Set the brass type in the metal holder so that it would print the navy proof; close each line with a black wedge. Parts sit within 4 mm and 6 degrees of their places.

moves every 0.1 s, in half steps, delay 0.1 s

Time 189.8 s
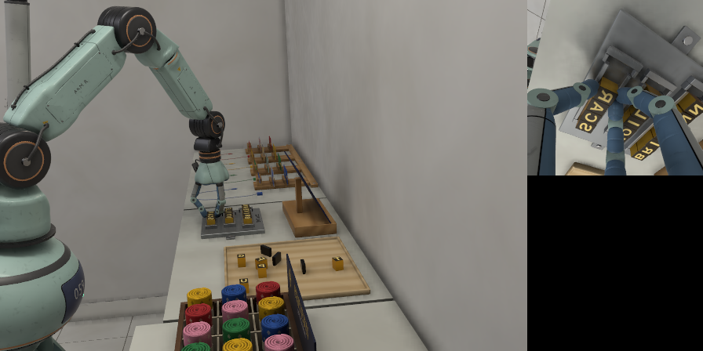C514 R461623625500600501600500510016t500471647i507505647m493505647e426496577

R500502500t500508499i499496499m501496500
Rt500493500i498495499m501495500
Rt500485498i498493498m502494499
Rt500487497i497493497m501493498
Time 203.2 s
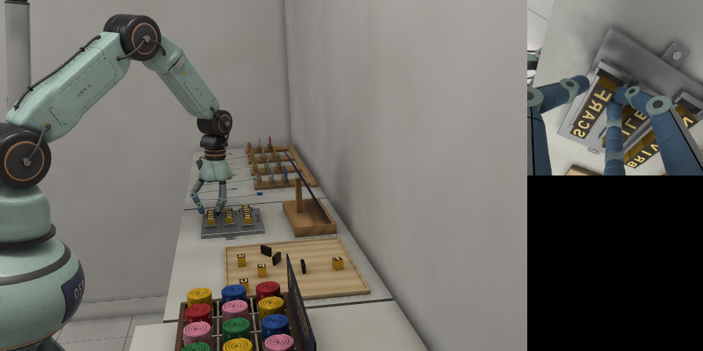C514 R462624629493600498599507509025t500454645i507503646m492503646e428501580

R498502500t500510501i500502501m501502501
Ri500503502m502502502
Rt500504500i500503503m504501502
Rm504501501
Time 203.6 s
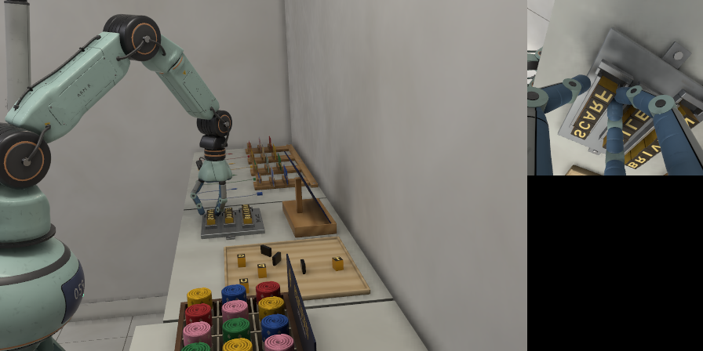C514 R461623629493600498599507509020t500463646i507504646m493504647e428500580

Ri499502502
Ri499502501
Ri499502499m501500498
Ri500502498m500500498
R504506501i501502498m500500499
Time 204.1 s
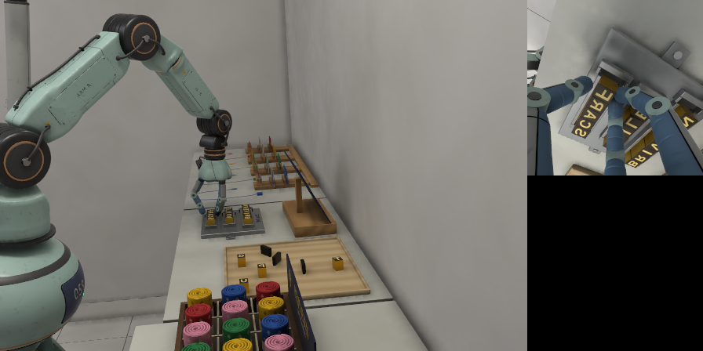C514 R461623629493600498599507509019t500464647i507504647m493504647e428500580

R506502501i500501498
R506492501i499500500
R505480497i499499500
R512472480500494498500i499499501
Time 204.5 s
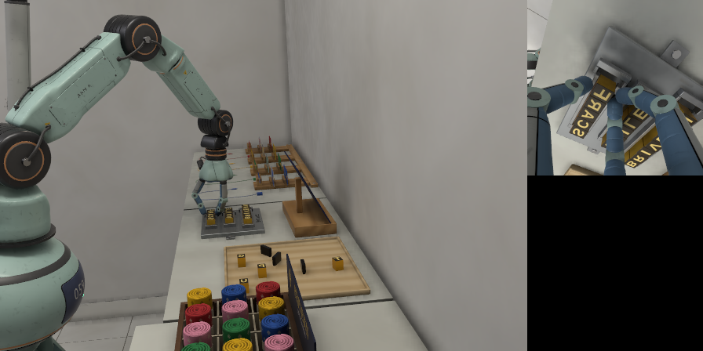C514 R462622629493600498599507509020t500464647i508505646m493504647e428500580

R523474457500486498500
R543484428500476498500
R555494404500470498500
R561498393500466498500
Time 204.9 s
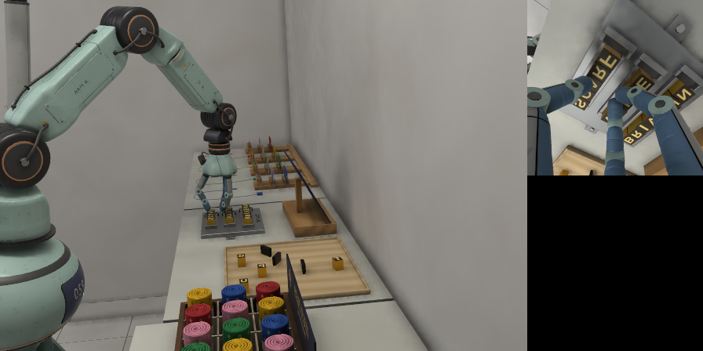C514 R469618618494600498597506523020t500464647i507505647m493504647e430494571

R561500389500464498500
R563500389501464496500
R563502389501464496500
R563500393501466496500
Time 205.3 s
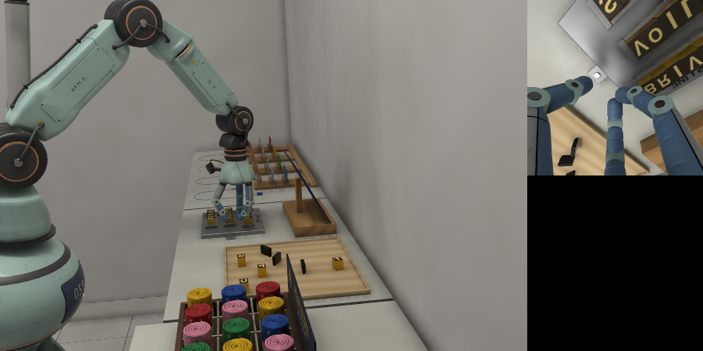C514 R483618594497600498588504547020t500464647i507505647m493504647e436492559

R561500391500466498500
R561500389500464498500
R563502389501464496500
R560504395501466496500
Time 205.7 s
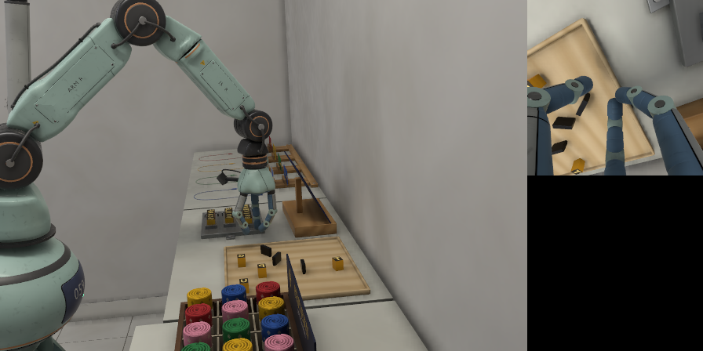C514 R496618569499600499572502569020t500464647i507505647m493504647e441493547

R552506407500470498500
R537508435500478498500
R522510463500488498500
hold
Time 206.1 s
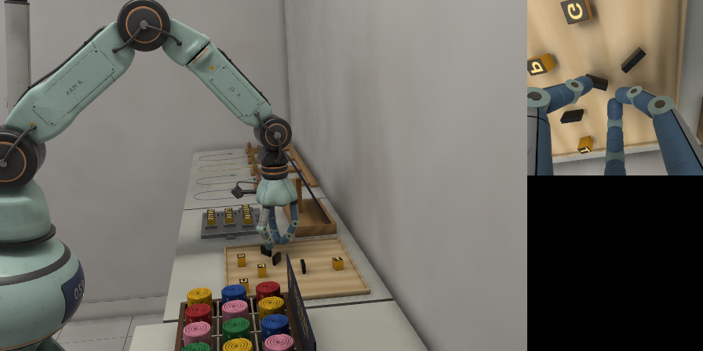C514 R506619552500600500558500581020t500464647i507505647m493504647e445496539

R502502498498498500500
R500500500
R500500500500500500500
hold
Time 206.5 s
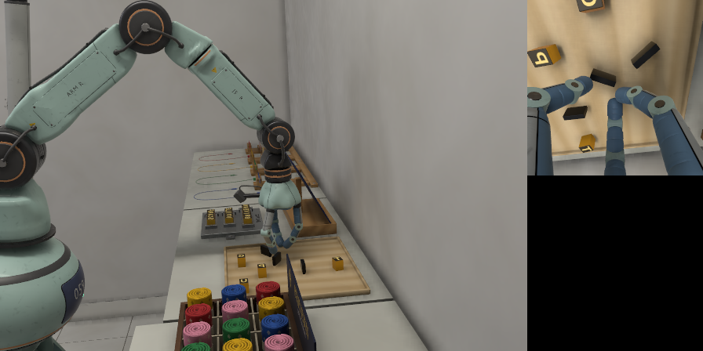C514 R507620551500600500557500582020t500464647i507505647m493504647e446496539

hold
Rt500489500m492505500
hold
Rm492505500
